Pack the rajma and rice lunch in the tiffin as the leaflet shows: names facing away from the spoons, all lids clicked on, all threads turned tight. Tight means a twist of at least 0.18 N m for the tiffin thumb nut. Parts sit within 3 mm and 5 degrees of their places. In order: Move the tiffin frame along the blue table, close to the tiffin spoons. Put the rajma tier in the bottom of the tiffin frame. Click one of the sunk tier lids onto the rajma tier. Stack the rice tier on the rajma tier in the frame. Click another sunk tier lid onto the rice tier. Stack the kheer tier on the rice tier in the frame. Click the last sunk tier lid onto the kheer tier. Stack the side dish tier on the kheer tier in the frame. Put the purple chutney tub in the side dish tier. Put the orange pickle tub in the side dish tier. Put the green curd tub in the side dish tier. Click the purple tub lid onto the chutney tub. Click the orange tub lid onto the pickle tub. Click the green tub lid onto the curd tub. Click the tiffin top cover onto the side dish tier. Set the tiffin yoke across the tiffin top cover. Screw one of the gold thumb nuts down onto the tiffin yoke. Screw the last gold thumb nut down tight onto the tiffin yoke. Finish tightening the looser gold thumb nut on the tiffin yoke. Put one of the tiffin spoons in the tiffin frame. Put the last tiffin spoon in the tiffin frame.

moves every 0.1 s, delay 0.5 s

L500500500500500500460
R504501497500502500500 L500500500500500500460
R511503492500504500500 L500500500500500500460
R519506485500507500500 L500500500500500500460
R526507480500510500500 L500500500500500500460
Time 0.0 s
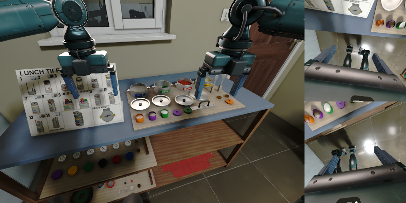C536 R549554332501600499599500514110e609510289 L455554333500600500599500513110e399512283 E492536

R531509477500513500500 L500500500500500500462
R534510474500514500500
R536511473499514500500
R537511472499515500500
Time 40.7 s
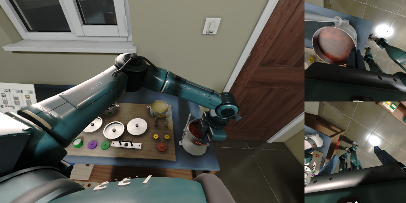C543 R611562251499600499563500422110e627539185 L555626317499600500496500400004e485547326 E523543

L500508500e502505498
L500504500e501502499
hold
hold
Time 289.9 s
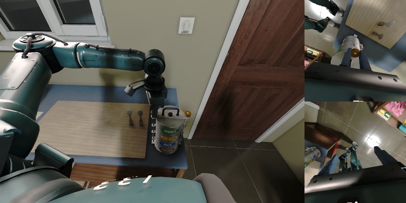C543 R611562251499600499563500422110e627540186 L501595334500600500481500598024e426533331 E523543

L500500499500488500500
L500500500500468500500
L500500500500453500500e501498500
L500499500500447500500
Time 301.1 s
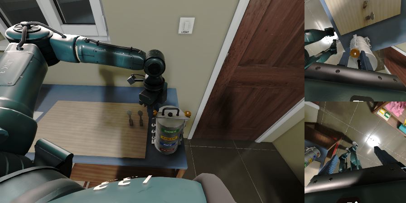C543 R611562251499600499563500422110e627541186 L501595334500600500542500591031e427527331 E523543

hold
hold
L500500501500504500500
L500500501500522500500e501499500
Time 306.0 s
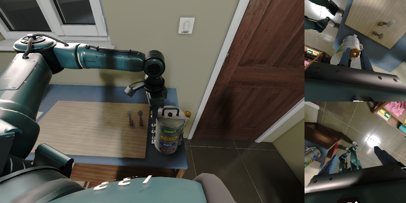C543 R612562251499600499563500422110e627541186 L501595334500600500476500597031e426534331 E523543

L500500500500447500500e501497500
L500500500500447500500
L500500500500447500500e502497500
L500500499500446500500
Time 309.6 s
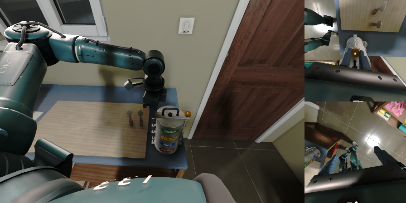C543 R612562251499600499563500422110e627541186 L501595334500600500524500597024e427527330 E523543

L500500500500553500500
L500500500500553500500
L500500500501553500500e500501500
L500500500501553500500
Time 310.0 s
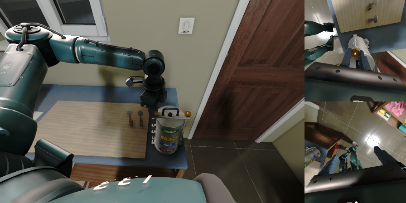C543 R611562251499600499563500422110e627541186 L501595334500600500560500580023e426528331 E523543

L500500500500553500500
L499500500500554500500e500501500
L499500500500554500500
L499500500500553500500
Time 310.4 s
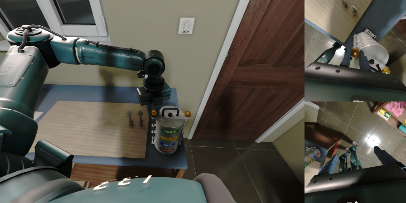C543 R611562251499600499563500422110e627541186 L501595334500600500599500515023e426529331 E523543

L499500500500553500500
L499500500501553500500e501501500
L499500500501553500500
L499500501501553500500
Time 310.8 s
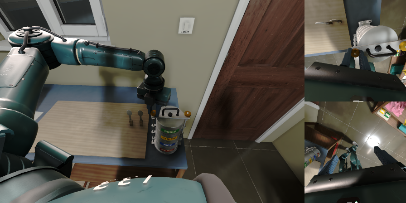C543 R611562251499600499563500422110e627541186 L501595334501600500581500442023e426530331 E523543

L499500501501553500500e500500500
L499500501501553500500
L499500501501554500500
L499500501501554500500
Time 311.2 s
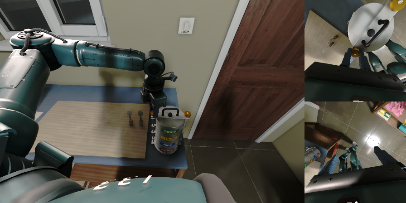C543 R611562251499600499563500422110e627541186 L501595334501600500518500402023e426531331 E523543

L499500501501553500500e501501500
L499500501501553500500
L499500501501553500500
L499500501501554500500e500501500
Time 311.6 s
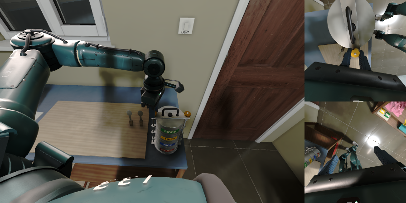C543 R611562251499600499563500422110e627541186 L501595334500600499444500417023e426532331 E523543

L499500501501554500500
L500500501500550500500e500499500
L500500501500532500500
hold
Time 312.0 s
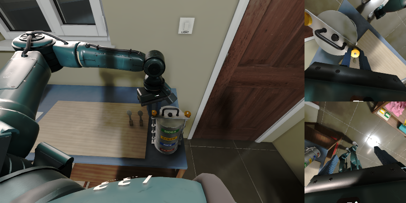C543 R611562251499600499563500422110e627541186 L501595334500600500402500480023e426533331 E523543

hold
L499500500
L499500500500503500500
L499500500500515500500
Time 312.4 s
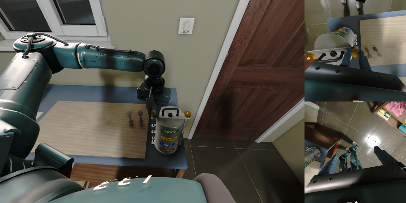C543 R611562251499600499563500422110e627541186 L501595334500600500413500549025e426533331 E523543

L499500500500526500500
L499500500500521500500
hold
hold
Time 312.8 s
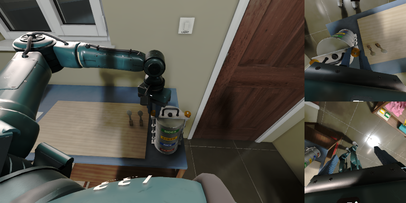C543 R611562251499600499563500422110e627541186 L501595334500600500416500554025e426533331 E523543

L499500501500501500500
hold
hold
L499500501501514500500
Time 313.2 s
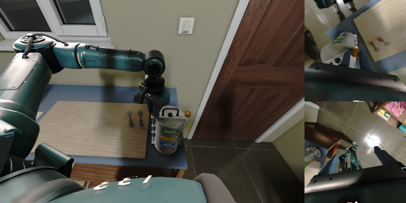C543 R611562251499600499563500422110e627541186 L501595334500600500432500573025e426533331 E523543

L499500501501527500500e501499500
L499500501500521500500
L500500501500508500500
hold
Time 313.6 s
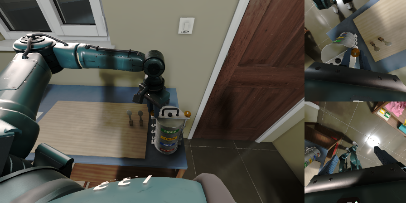C543 R611562251499600499563500422110e627541186 L501595334500600500432500574025e426533331 E523543

hold
L500500501500515500500
L500500501500527500500
L499500500500522500500
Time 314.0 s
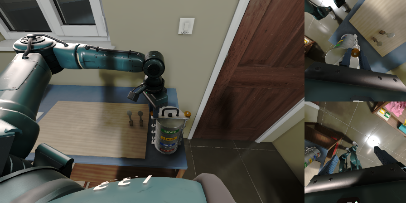C543 R612562251499600499563500422110e627541186 L501596334501600500453500588024e426534331 E523543

L499500500501510500500
hold
hold
L499500501500501500510
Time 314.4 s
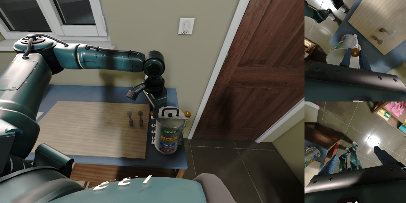C543 R611562251499600499563500422110e627541186 L501596334500600500470501595025e426534331 E523543

L499500501500501500508
hold
hold
L501499499
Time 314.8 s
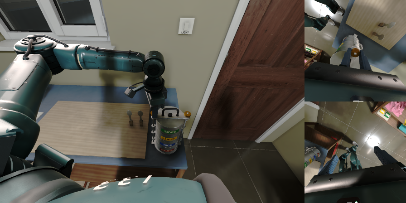C543 R611562251499600499563500422110e627541186 L501596334501600500477500597025e426534331 E523543

L501490499
L501479500e502489499
L501468500500499500500e501482498
L504464500500497500500
L514473499500491500500
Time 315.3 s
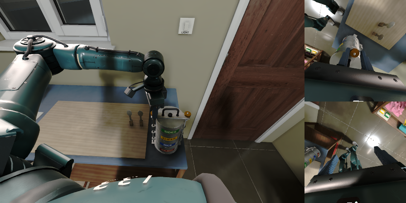C543 R611562251499600499563500422110e627541186 L501596334501600500478500598033e425534331 E523543

L523488499500485501500
L527497500500482501500
L528500500500481500500
L527500499500481499500
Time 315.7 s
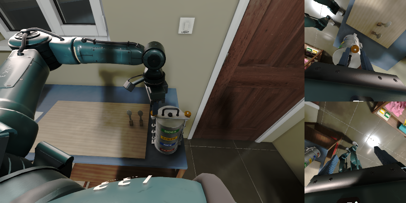C543 R612562251499600499563500422110e627541186 L502585334501600500477500597033e426528330 E523543

L527500499500481499500e526496502
L527500499500482500500e527495501
L528501499500482500500e528496500
L528501499500482500500
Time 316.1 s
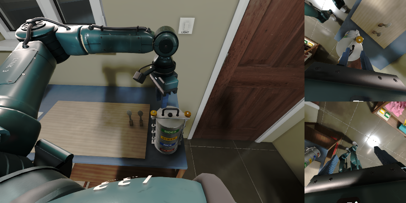C543 R611562251499600499563500422110e627541186 L511580334500600500457500590033e437526333 E523543

L527501499500482500500
L524505499500483499500
L521510499500486499500
L512515500500492500500
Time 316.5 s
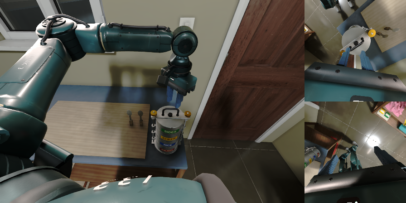C543 R611562251500600499563500422110e627541186 L522580333500600500434500575033e448524333 E523543

L505516501501497500500
L501511500
L499504500
hold
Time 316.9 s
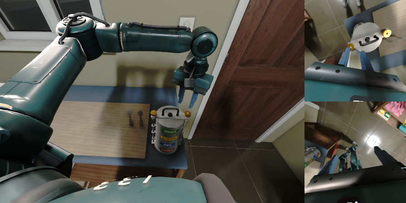C543 R611562251499600499563500422110e627541186 L533582333500600500417500555033e459525333 E523543

L500500500
hold
hold
hold
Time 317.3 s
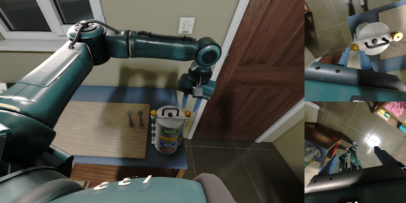C543 R612562251500600499563500422110e627541186 L536587333500600500414500551033e460527333 E523543

L500506500
L500511500e502501500
L500514499
L501513499
L500513500
L500510501
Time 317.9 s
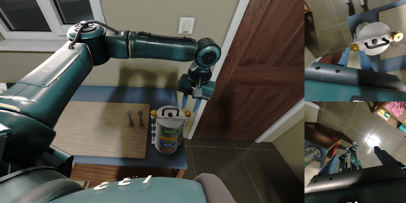C543 R612562251499600499563500422110e627541186 L536588333500600501414500551033e460527333 E523543

L500506501
L500502500
hold
hold
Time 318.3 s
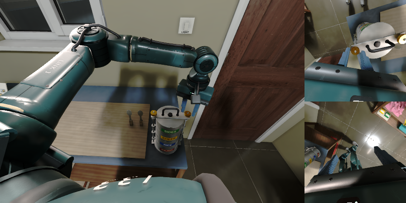C543 R612562251499600499563500422110e627541186 L536593332500600500414500551033e461529333 E523543

L500500500500477500500
L500500500500454500500
L500500500499444500500e501494499
L500500500499443500500
L500500500500443500500
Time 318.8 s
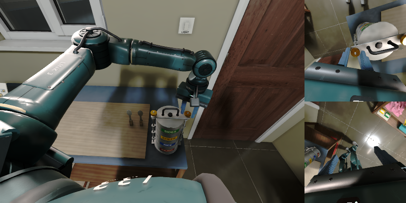C543 R611562251499600499563500422110e627541186 L536595333500600500414500551033e461530333 E523543

L500500500500443500500e501495499
L500500500500444500500
L500500500500444500500
L500500500500443500500e501495499
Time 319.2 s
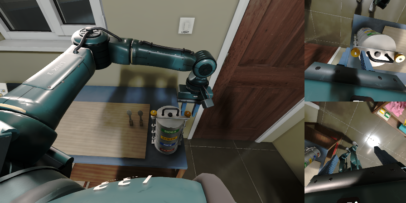C543 R612562251499600499563500422110e627541186 L536595333500600500400500502033e461529333 E523543

L500499500500443500500
L500500500500443500500e502492498
L500500500500444500500
L501500500500444500500e502492498
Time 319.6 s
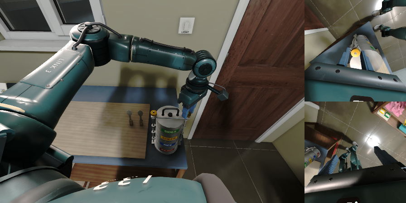C543 R611562251499600499563500422110e627541186 L536595333500600500439500421033e461527333 E523543

L501500499500443499500
L500500500500443499500
L499500500499444500500e501493498
L500500500499443500500
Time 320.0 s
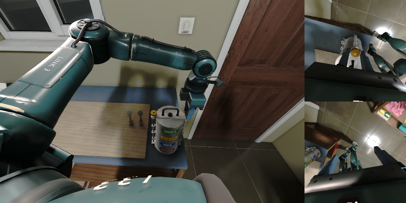C543 R611562251499600499563500422110e627541186 L536595333500600500517500402033e462524332 E523543

L500500500500443500500e503490497
L500499500500444500500
L500499500500444500500
L501500500500443500500e503490496
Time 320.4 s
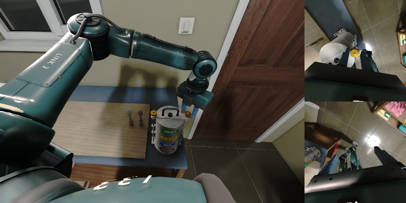C543 R612562251500600499563500422110e627541186 L536595333500600500584500446033e462522331 E523543

L500500500500443500500
L500500500500444500500e503489495
L500500500500447499500
L500500500500466499500
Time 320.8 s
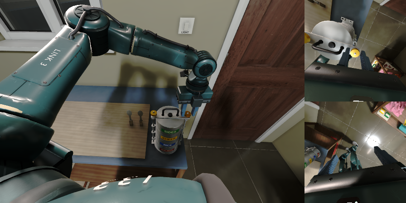C543 R612562251500600499563500422110e627541186 L536595333500600500597500525033e464518330 E523543

hold
hold
L500500500500500500467
hold
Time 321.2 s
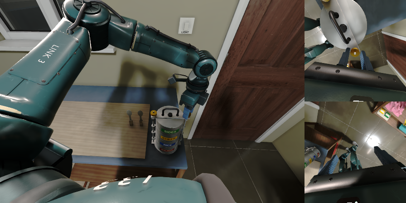C543 R611562251499600499563500422110e627541186 L536595333500600500547500588033e465514328 E523543

hold
hold
L500500501500504500500
L500500501500522500500
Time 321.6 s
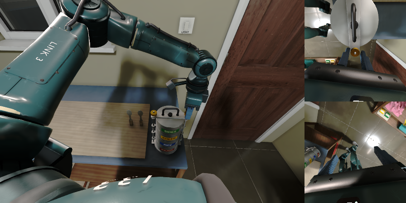C543 R612562251499600499563500422110e627541186 L536595333501600500529499596032e465513328 E523543

L500500501500541500500e499506503
L500500501500551500500
L500500501501553500500
L500500501501554500500e498509503
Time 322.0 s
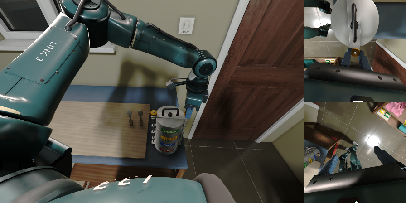C543 R612562251499600499563500422110e627541186 L536595333501600500529500596024e465513328 E523543

L501500501501554500500
L501500501500554500500
L501501501500553500500e499506502
L501501501501553500500
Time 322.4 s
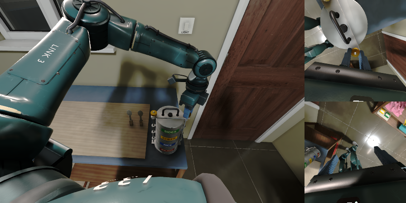C543 R612562251500600499563500422110e627541186 L536595332500600500577500564024e464517330 E523543

L501501501501554500500
L501501501500554500500
L501501501500554500500e498507502
L501501501500554500500
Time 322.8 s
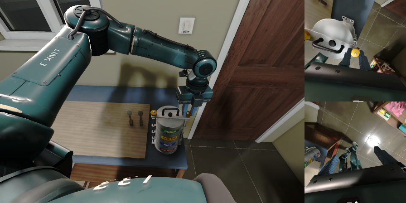C543 R612562251499600499563500422110e627540186 L536595332500600500600500490024e463520331 E523543

L501501501500554500500e499504501
L501501501500554500500
L501501501500554500500
L501501501500554499500e499505501
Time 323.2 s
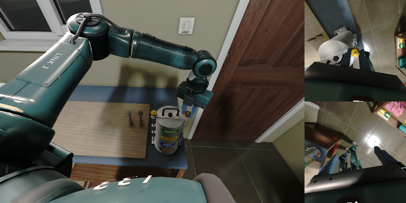C543 R612562251500600499563500422110e627541186 L536595332500600500564500423023e462524332 E523543

L501501500500553500500
L501501500500553500500
L501501500500554500500e499505501
L501501500500555500500
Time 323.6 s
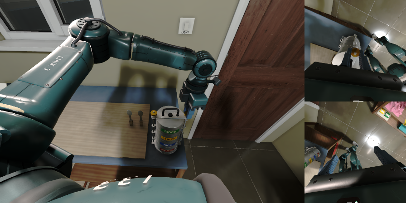C543 R612562251500600499563500422110e627541186 L536595333500600500491500400023e462526333 E523543

L501501500501555500500
L501501501500554500500e499502500
L501501501500554500500
L500501500500555500500
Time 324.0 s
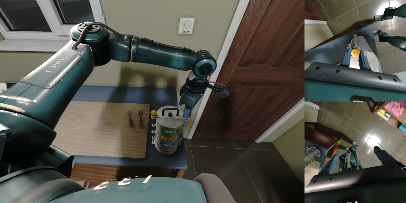C543 R612562251499600499563500422110e627541186 L536595333500600500425500434025e461528333 E523543

L500501500500551499500
L500500500500533500500
L500500500500513500500e501498500
hold
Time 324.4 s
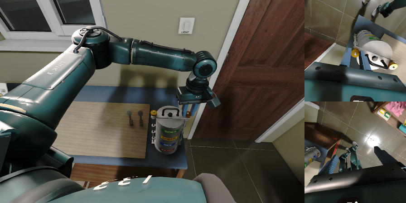C543 R611562251499600499563500422110e627540186 L536595333500600500400500507025e461529333 E523543

hold
L500500500500515500500
L500500500500527500500
L500500500500522500500
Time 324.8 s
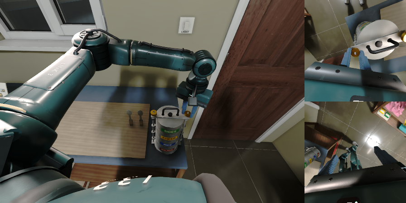C543 R612562251499600499563500422110e627540186 L536595333500600500420500561024e461531333 E523543

hold
hold
hold
L500500500500501500510
